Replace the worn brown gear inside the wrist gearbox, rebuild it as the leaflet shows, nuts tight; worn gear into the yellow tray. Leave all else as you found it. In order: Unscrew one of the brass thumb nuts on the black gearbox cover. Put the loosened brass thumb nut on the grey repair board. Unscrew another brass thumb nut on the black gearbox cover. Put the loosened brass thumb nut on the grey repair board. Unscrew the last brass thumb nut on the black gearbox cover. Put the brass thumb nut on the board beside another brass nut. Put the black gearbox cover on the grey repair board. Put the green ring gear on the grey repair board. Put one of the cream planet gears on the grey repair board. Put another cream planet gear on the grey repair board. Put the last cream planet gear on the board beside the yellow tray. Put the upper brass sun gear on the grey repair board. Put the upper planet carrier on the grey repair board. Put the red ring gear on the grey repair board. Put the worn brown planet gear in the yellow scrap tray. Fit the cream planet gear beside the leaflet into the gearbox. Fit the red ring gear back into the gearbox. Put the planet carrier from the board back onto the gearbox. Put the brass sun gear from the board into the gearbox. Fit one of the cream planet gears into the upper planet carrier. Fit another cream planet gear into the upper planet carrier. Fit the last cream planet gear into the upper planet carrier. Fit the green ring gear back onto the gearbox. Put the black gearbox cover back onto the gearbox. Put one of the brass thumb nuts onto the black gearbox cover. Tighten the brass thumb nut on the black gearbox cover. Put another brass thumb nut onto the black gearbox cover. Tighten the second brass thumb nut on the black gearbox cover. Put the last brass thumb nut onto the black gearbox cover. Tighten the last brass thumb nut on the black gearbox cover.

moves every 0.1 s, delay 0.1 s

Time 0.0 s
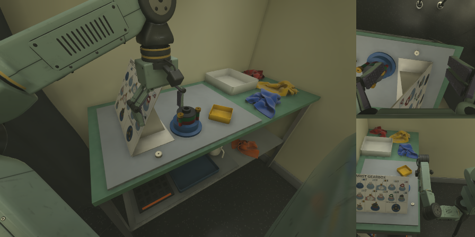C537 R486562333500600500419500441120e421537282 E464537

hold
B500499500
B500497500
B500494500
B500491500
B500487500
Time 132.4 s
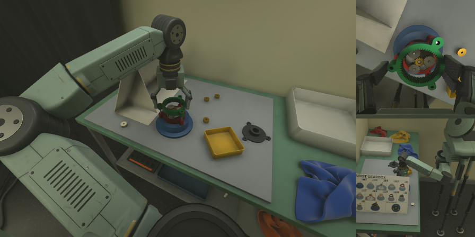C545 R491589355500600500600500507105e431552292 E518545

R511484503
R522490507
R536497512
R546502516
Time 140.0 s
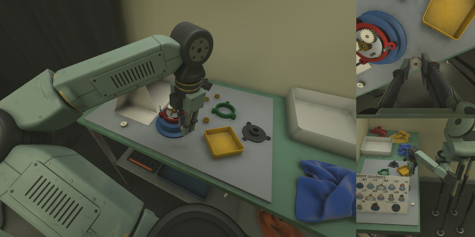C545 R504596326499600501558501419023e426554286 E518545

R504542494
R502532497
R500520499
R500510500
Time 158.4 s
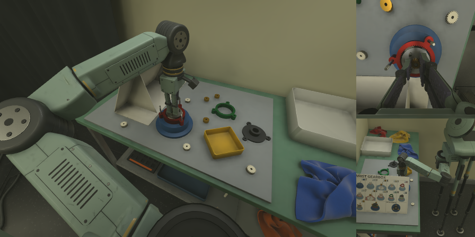C545 R494594355500600500458500409017e431555294 E518545

R500486500
R500482500
R501481502
R506482511500497500500
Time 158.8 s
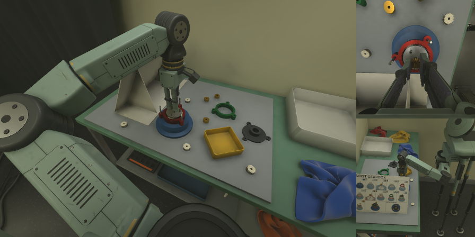C545 R494588355500600500458500409017e432552294 E518545

R513485523500494500500
R521492538500490500500
R527499549501487500500
R530509554501487501500
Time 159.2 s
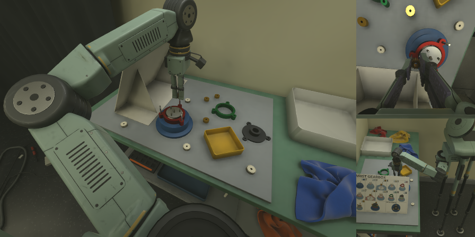C545 R502583371500600499471499404017e444547307 E518545

R530520553501487501500
R530530554502486500500
R527536551502486500500
R524539544502486500500
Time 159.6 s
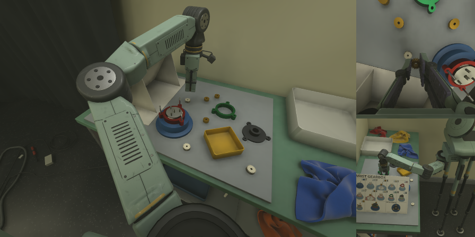C545 R513592390500600499488499401017e458550319 E518545

R520541536502486500500
R513536524502488500500
R507528514501492500500
R503518507501496500500
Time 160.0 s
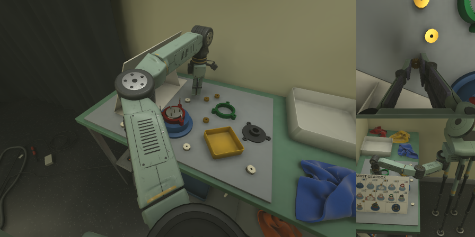C545 R520607404500600500506500400017e471558329 E518545

R502510502
R500504500
hold
hold
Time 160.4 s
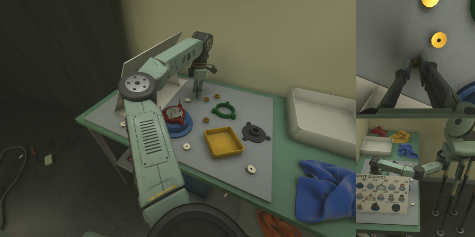C545 R521611405500600500508500400017e471561330 E518545

R500501500500500500510
hold
hold
hold
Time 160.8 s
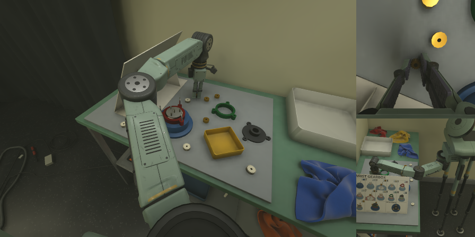C545 R521611405500600500508500400025e471561330 E518545

R500498500
R500490500
R499480498500499500500
R495472490500497500500
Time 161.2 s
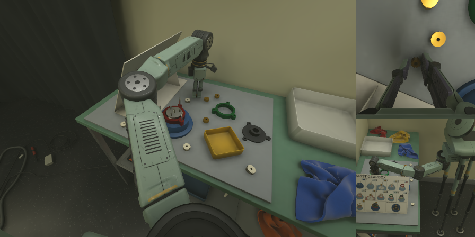C545 R521607404500600500509500400027e472559329 E518545

R489468481500494500521
R481466469500490500500
R476465460499488500500
R474467456499487500500
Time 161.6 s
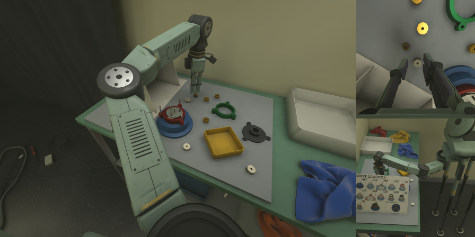C545 R513593392500600501522501402040e460550321 E518545

R475471456499486499500
R474478455499486500500
R473484455499486500500
R474492455499486500500
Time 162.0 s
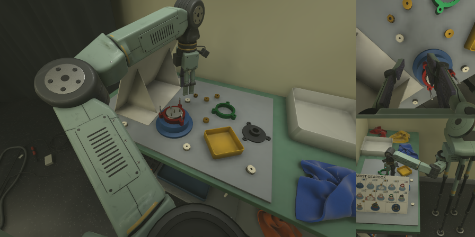C545 R502583373500600501542501409048e445543305 E518545

R475499457498486500500e469504467
R479502464498489500500e474510474
R485504475499492499500
R493503487
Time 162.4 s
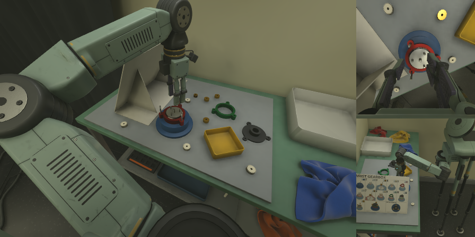C545 R493583357500600501556501417048e434544292 E518545

R498501496
hold
hold
R500508500
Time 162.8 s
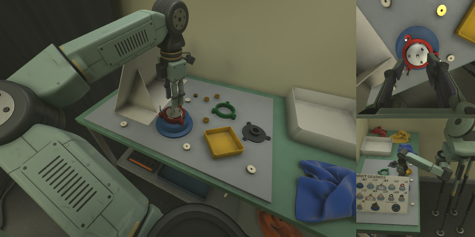C545 R493583356500600500557500418048e434545291 E518545

R500517500
R500521500
R500519500
R500515500
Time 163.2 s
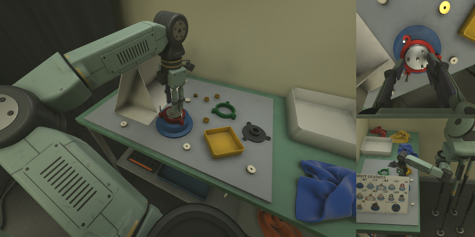C545 R493590356500600500557500418048e432547292 E518545

R500511499
R499506499
hold
hold
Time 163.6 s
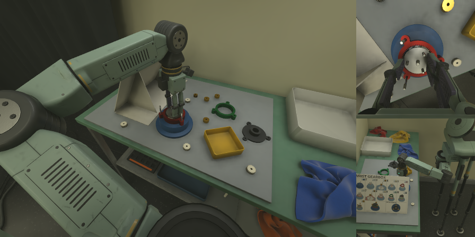C545 R493594356500600500557500418048e431549291 E518545

R500499501500500500484
hold
R500500500
hold
hold
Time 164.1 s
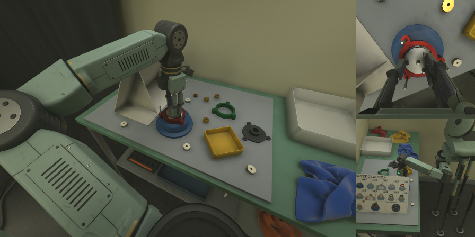C545 R493594356500600500557500418040e431549292 E518545

hold
R500500500500500500491
hold
hold
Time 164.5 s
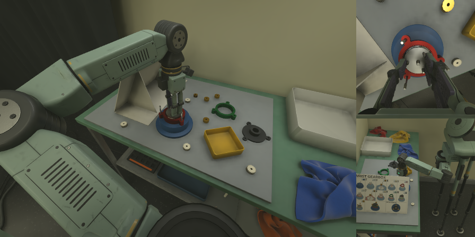C545 R493594356500600500557500418039e431549292 E518545

hold
R500494500
R500485500
R500472500
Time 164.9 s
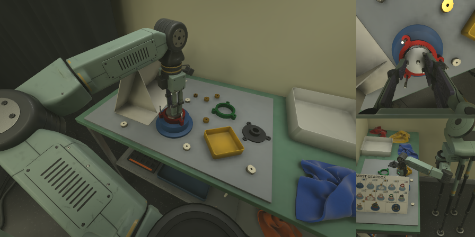C545 R493591356500600500557500418039e432548291 E518545

R502464501499499500500
R512469509500495501500e515493518
R525482520500490501500e522499530
R539497532500484500500
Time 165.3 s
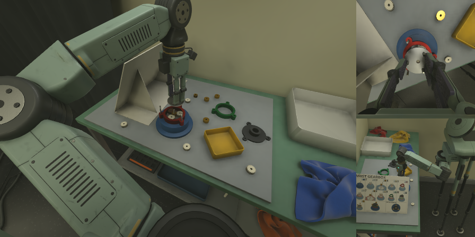C545 R496579359500600500561500421039e436545294 E518545

R547510538500480500500
R546527536501477500500
R537542529501478500500
R524550519501482499500
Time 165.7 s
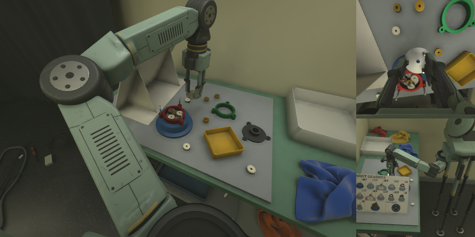C545 R516589375499600499584500446039e453545313 E518545

R515552512501487499500
R507544505501493499500
R502533501501498500500
R499519500
